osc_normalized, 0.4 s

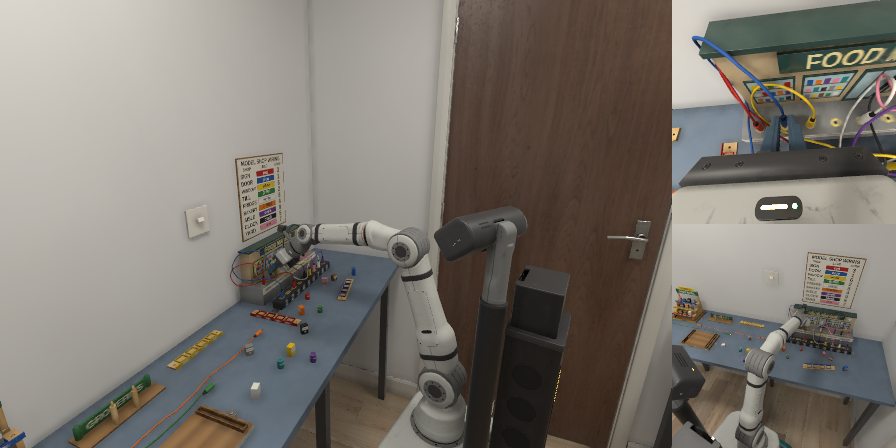R 712 50 116, 70 19 -69, 26 -97 -1, 10. Base. Camera -205 836 622, 59 -76 -27, -79 -61 -1

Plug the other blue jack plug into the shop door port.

[0.001, 0.001, -0.093, -0.010, 0.011, 0.014, 1.00, 0.000, 0.000, 0.000]
